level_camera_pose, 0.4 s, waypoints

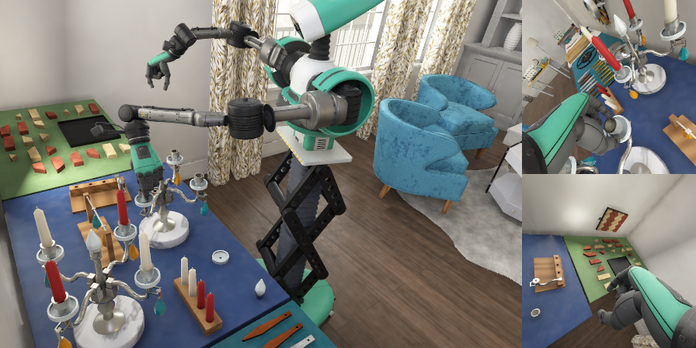R -347 476 1349, -1 100 -5, -96 1 29, 24, tips 15 20 124, 15 74 125, 6 44 74, -10 41 66, -22 40 59. L -284 625 871, 1 100 4, -50 -3 87, 20, tips 15 -22 124, 15 -72 126, 6 -44 74, -10 -40 66, -22 -39 59. Base. Camera 891, 5 52 85, 100 -9 0
R413619587499600495404501529024t500500500i500500500m500500500r500500500l500500500 L429656468501600504450497587020t500500500i500500500m500500500r500500500l500500500 B500500500

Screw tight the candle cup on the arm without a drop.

Rm500500499l501500499 L429657468501600504451497587013t500495500i500506500r500500499
